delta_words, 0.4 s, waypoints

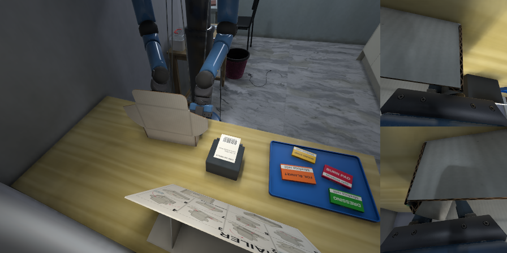R -220 594 558, -27 78 -57, 95 13 -27, 48. L -8 602 504, -17 79 -59, 96 0 -27, 13. Base. Camera 635, -6 75 66, 100 7 0

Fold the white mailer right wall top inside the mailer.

R left 7 down 4 tipright 1 close 34 L down 9 away 1 tipaway 0 close 5 B500500500
